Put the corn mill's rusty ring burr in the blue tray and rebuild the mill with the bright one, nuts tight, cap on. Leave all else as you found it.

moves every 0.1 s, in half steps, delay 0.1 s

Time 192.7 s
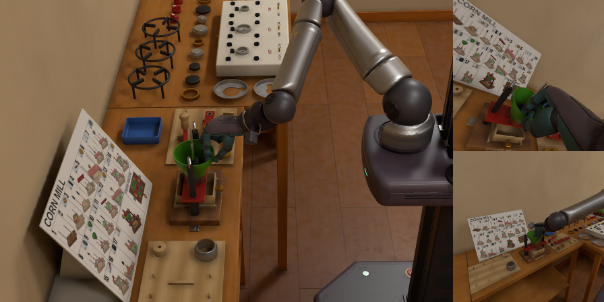C539 R477776590470595504410471533003t515536625i524554626m506555625r490541565l479539560e550706659

Rt501510496i498493497m500495498r500500498l500500498
R502498500t502514494i497489496m500492496r500500497
Rm500493497l501500497
Rr500500497
Rr500500497l501501497
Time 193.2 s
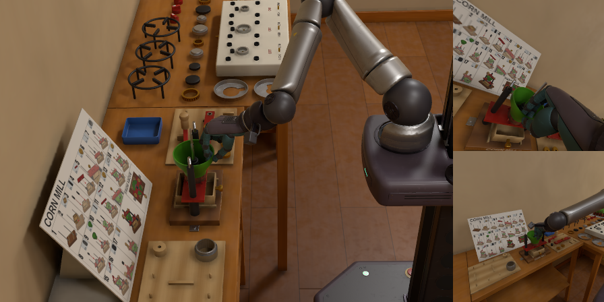C539 R477776591470595504410471534000t515538624i523552626m507553624r490541563l479539557e550706659

hold
Rt501510497i499493497m499496498r500500497l500500498
Rl500500498
Rr499501497l500500498
Rl500501498
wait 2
R502496500i498493498r500501499l500501499
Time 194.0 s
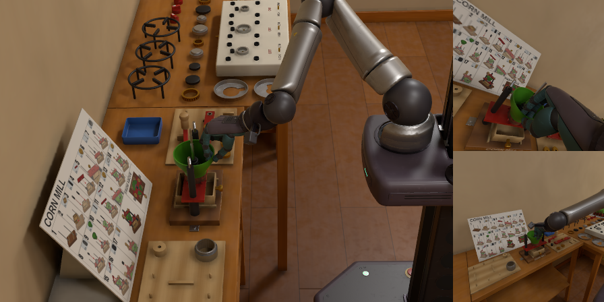C539 R477776591470595504410471534000t515538624i524552625m506553625r490541557l479541552e550706659

R502484500
R502466500
R502438500e526476505
R504414500e536468505
R504394500t502512496r500501500
R502384500t502513496i498492497m500493497
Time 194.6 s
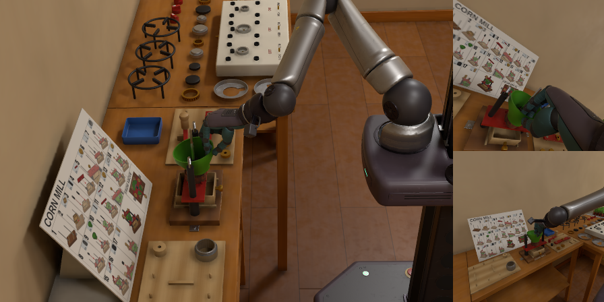C539 R477767590470595504410471534001t515538624i524552626m506554625r490542556l478542551e555701659

R502378500t503515495i498491496m499492496
R502376498t503515494i498490496e540462497
R502374486500498502500e528466491
R501380470500496502500
R498410432500492500500
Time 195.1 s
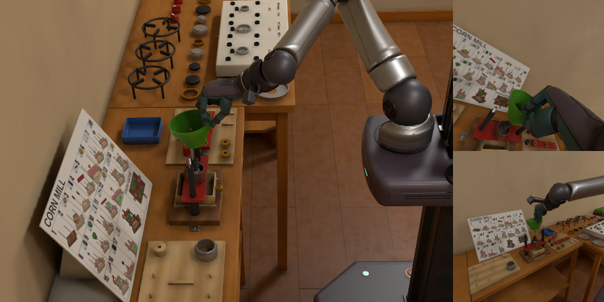C539 R477744590470595504410471533000t515538624i525552626m505554625r490543556l478542551e562693658

R496446398500490500500e452466436
R494478370500488500500e429472418
R493496358500488500500e421478409
R493502354500486502500e421482401
R493504354500486502500e424488397
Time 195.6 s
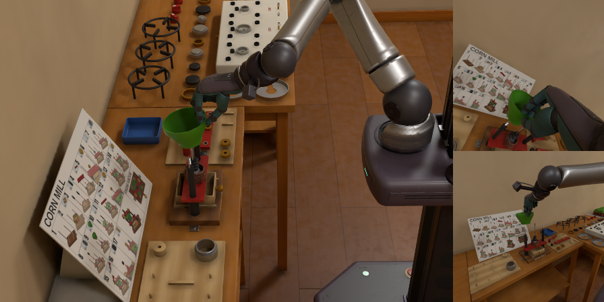C539 R476736572471596502408471528000t515538624i525552626m505554625r490543556l478542551e553688647

R493506354500486502500e426494394
R493508354500488502500e428502390
R495514354498488500500e430508388
R495520356498488500500e434516388
R493530358500486502500e438524388
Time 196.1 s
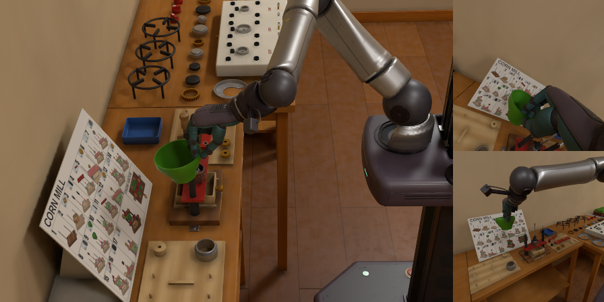C539 R474738541470596499406471519000t515538624i525552626m505554625r490543556l478542551e536688622

R493540364500486502500e442534388
R494558372500488502500e444542392
R496574382498488502500e449550400
R497596402e453556412
R499614422498492500500e455564425
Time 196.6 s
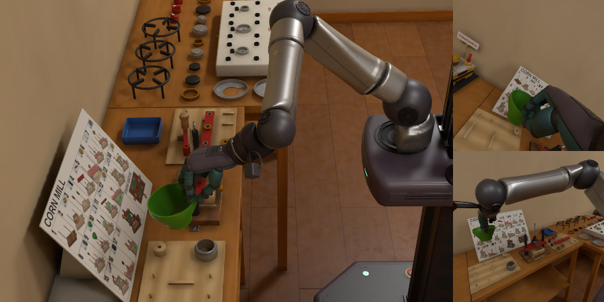C539 R472746517470595497405471512000t515538624i525552626m505554625r490543556l478542551e527694605

R500628450e460566443
R501638472500496500500e463568457
R502642490e465570467
R504642498e467570473
R504634500e471568475
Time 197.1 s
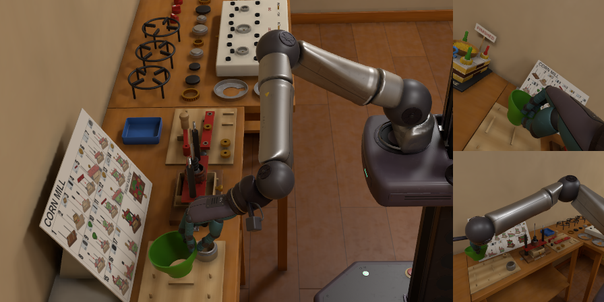C539 R471771506471595496405471509000t515538624i525552626m505554625r490543556l478542551e519706594

R504622502e475566477
R504600502
R504578502
R502558502
R502544502t503514495m500491495
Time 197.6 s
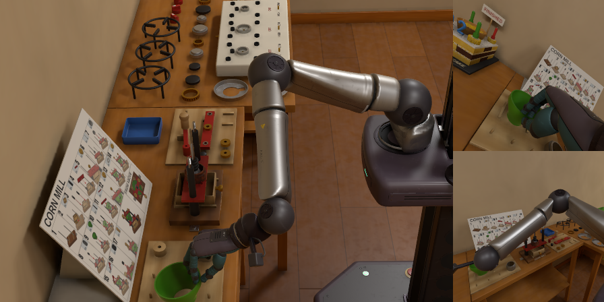C539 R471795506471595496405471509000t515538624i525552626m505554625r490543556l478542551e514719590

R502528502
hold
hold
hold
Rt502511496i498493497m500495497
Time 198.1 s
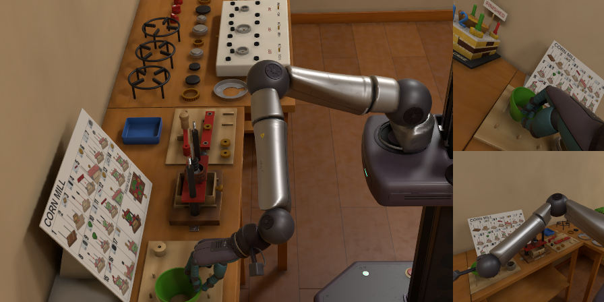C539 R471800506470595496405471509000t516538624i524551626m506553624r490543556l478542551e513721589

R502500502500502500500t501504499i499498499m500498499
Rt500499500i500501500m500501500
R502494502500500500500t500497500i500503500m500503500
R502474502t500495500i500505500m500505500
R502448502500500500500t500483500i500522499m500519500r500499502l500499501
